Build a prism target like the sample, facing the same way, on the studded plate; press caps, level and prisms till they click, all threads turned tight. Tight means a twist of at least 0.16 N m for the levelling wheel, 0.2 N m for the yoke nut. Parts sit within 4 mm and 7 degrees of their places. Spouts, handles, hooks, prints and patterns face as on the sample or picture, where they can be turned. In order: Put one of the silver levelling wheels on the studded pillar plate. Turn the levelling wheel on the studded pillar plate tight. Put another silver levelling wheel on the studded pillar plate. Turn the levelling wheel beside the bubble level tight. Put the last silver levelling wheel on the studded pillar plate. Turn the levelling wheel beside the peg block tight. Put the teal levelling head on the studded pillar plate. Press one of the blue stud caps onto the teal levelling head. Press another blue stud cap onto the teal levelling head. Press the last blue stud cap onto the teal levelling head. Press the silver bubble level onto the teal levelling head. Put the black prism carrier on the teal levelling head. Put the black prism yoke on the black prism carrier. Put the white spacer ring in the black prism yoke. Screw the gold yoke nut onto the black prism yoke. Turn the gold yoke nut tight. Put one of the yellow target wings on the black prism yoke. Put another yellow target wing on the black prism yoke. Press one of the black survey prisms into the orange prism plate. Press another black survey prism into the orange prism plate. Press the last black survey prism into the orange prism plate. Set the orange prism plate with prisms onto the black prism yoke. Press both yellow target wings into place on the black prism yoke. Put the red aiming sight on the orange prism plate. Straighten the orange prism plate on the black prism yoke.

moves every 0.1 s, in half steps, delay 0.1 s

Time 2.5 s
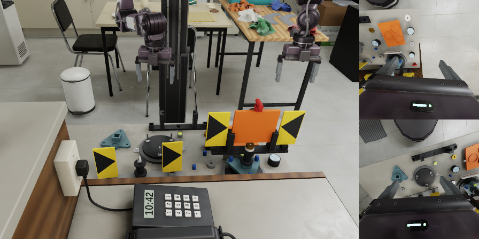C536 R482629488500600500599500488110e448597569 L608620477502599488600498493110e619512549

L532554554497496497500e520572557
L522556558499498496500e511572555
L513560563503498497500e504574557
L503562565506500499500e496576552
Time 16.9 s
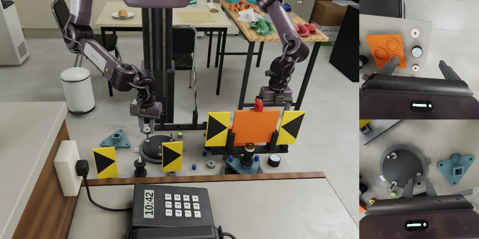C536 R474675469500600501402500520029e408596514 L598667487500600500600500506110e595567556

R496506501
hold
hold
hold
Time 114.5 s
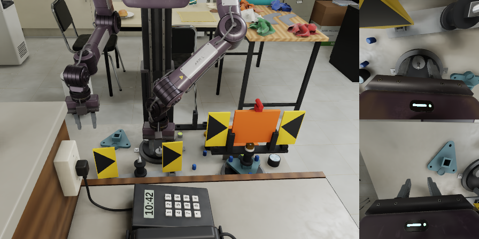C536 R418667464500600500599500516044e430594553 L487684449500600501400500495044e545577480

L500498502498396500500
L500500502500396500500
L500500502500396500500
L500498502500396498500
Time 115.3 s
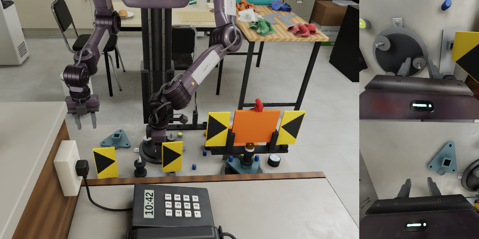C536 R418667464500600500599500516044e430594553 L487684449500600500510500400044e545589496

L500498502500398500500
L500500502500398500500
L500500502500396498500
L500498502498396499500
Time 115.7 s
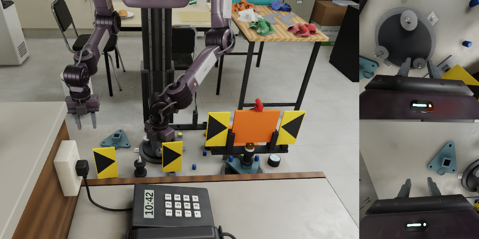C536 R418667464500600500599500516044e430594553 L487684449500600501579501438044e542595506

L500498502498398500500
L502498501498398500500
L500498500500396498500
L500500500500398498500
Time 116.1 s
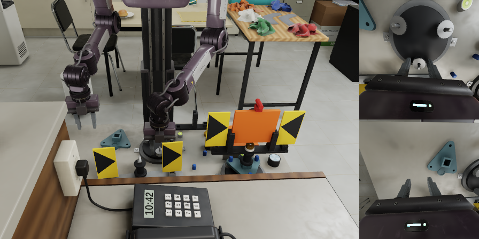C536 R418667464500600500599500516044e430594553 L487684449500600500599500515044e537597516

L500500502498406500500
L501500504498442500500
L500498502
L502498500
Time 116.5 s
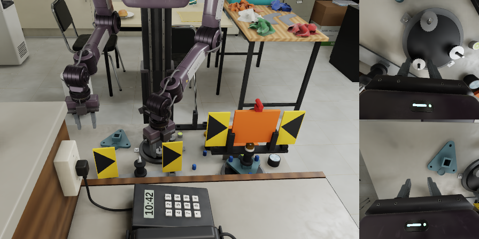C536 R418667464500600500599500516044e430594553 L487684449500600500576500565044e533598521

L502498500500500500500
hold
L500500502500502500460
L500500502500502500460
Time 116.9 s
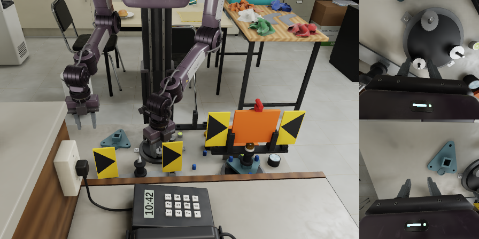C536 R418667464500600500599500516044e430594553 L487684449500600501576500565044e532598521

L500498502500500500460
hold
hold
L502500501500500500463
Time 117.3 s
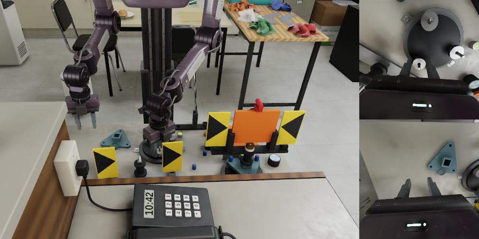C536 R418667464500600500599500516044e430594553 L487684449500600501576500565032e532598521

hold
hold
L502500501498504500500
L500500502498526500500
L500500502500550500500
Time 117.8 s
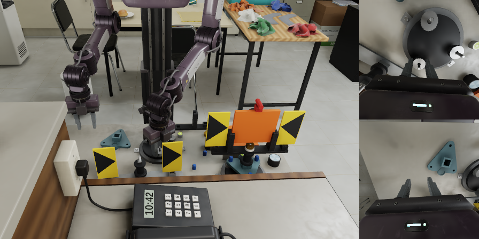C536 R418667464500600500599500516044e430594553 L487684449500600500577500564031e533598521

L500500502500576500500
L500500502500596500500e525494467
L500500500500604500500
L500500500500604500500
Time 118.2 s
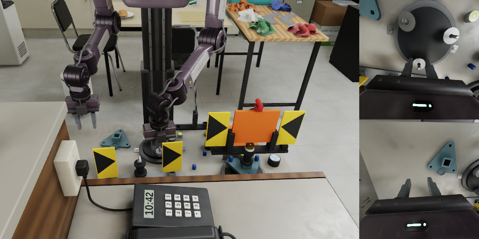C536 R418667464500600500599500516044e430594552 L487684449500600500599500514031e537598517

L500500500500604500500
L500500500500606502500
L498500500500606502500
L498500500500604500500
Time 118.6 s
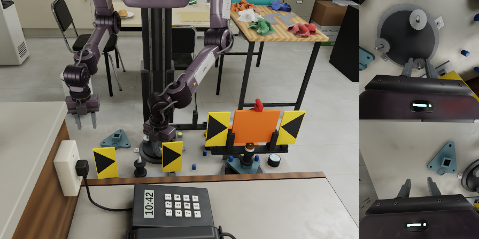C536 R418667464500600500599500516044e430594553 L487684449500600501578500438031e541595508

L498500500500606502500
L499500502500604502500
L499498502500604502500
L497498503500606502500
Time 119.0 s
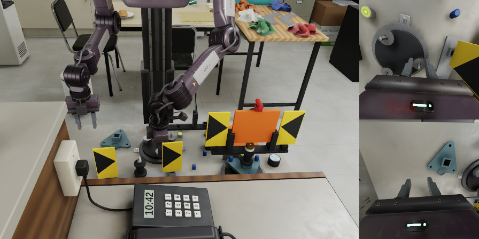C536 R419667464500600500599500516044e430594553 L487684449501600500509500400031e545590498

L497498503500604500500
L497498503500604500500
L497498503500604502500
L499498504500604502500
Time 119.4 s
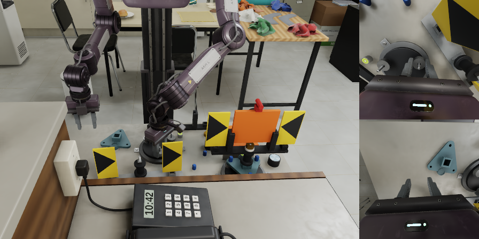C536 R419667464500600500599500516044e430594553 L487684449501600500433500425031e546585489

L499500504500606500500
L499500504500606500500
L499500504500604500500
L499500504502604500500
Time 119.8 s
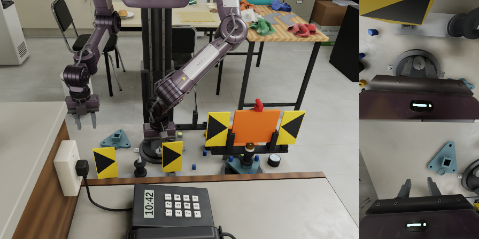C536 R418667464500600500599500516044e430594553 L487684449500600500400500497031e545578481

L499500504502606500500
L499500504500604500500
L501500504500604502500
L501500504500604500500
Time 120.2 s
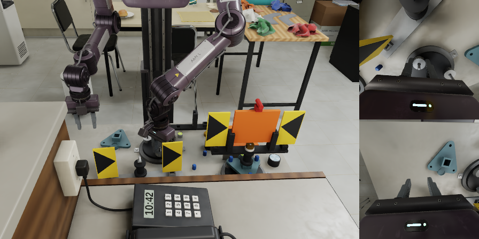C536 R418667464500600500599500516044e430594553 L487684449500600500429500571031e543572475

L501500504500606500500
L501500504500606500500
L501500504500606500500
L500500502500604500500
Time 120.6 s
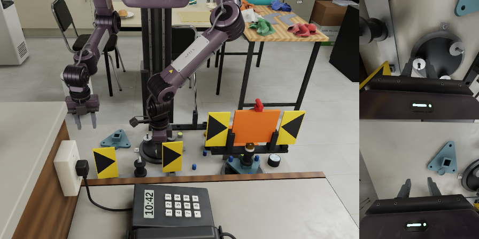C536 R418667464500600500599500516044e430594553 L487684449500600500503500600031e539565470

L500500502500604500500
L500500502500598500500
L500500502500560500500
hold
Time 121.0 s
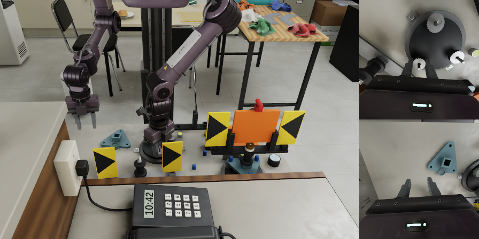C536 R418667465500600500599500516044e430594553 L487684449500600500573500568031e534559466

L500498502500502500500
hold
L500498502500498500513
hold
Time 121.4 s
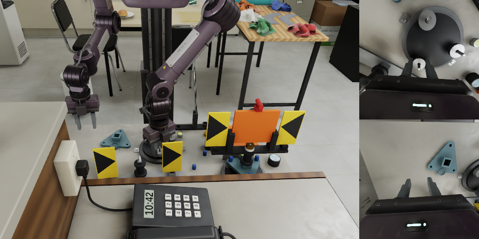C536 R418667464500600500599500516044e430594553 L487684449500600500579500561031e533558465

hold
hold
hold
hold
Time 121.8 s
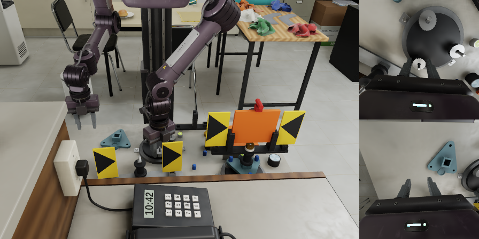C536 R418667464500600500599500516044e430594553 L487684449500600500578500562044e533558465

L500500502500496500500
L500500502500476500500
L500498502500450500500
L502498501500424500500
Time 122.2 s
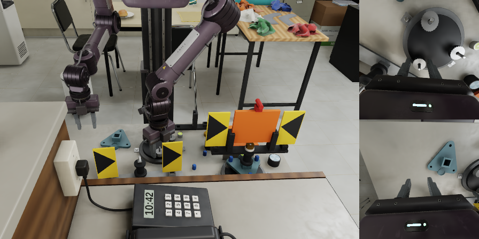C536 R418667464500600500599500516044e430594553 L487684449500600500573500568044e533559466

L502500501500406500500
L502500501500398500500
L502498501500396500500
L502498501500396500500
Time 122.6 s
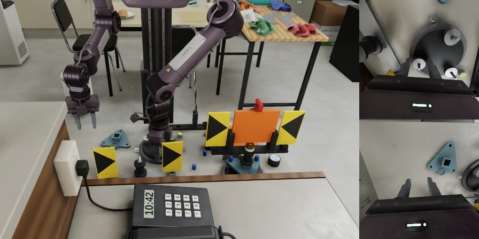C536 R418667464500600500599500516044e430594553 L487684449500600501514499599044e538564469

L500500502500396498500
L500500502498396499500
L502500501498396500500
L500498502500396500500
